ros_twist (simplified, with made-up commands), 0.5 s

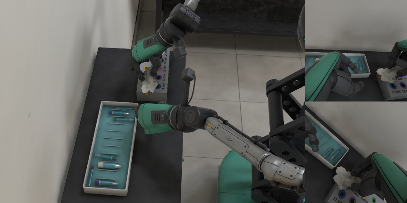R 520 42 87, 1 0 -100, 99 16 1, 8, tips 12 29 126, 24 54 126, 5 51 127, -10 43 56, -22 42 51. L 490 163 88, 16 -69 -71, -97 -23 1, 12, tips 15 -28 124, 15 -66 126, 7 -44 74, -10 -40 66, -21 -39 59. Base. Camera 385 897 960, 9 -65 -75, -99 -13 0

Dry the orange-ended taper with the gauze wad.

right_twist: {linear: {x: -0.002, y: 0.006, z: -0.040}, angular: {x: 0.00, y: 0.00, z: 0.00}}
right_gripper: {position: 0.000}
right_thumb: {thumb_x: 0.000, thumb_y: 0.000, thumb_z: 0.000}
right_index: {index_x: 0.000, index_y: 0.000, index_z: 0.000}
right_middle: {middle_x: 0.000, middle_y: 0.000, middle_z: 0.000}
right_ring: {ring_x: 0.000, ring_y: 0.000, ring_z: 0.000}
right_little: {little_x: 0.000, little_y: 0.000, little_z: 0.000}
left_twist: {linear: {x: 0.000, y: 0.000, z: 0.000}, angular: {x: 0.00, y: 0.00, z: 0.00}}
left_gripper: {position: 0.012}
left_thumb: {thumb_x: 0.000, thumb_y: 0.000, thumb_z: 0.000}
left_index: {index_x: 0.000, index_y: 0.000, index_z: 0.000}
left_middle: {middle_x: 0.000, middle_y: 0.000, middle_z: 0.000}
left_ring: {ring_x: 0.000, ring_y: 0.000, ring_z: 0.000}
left_little: {little_x: 0.000, little_y: 0.000, little_z: 0.000}
cmd_vel: {linear: {x: 0.000, y: 0.000}, angular: {z: 0.000}}
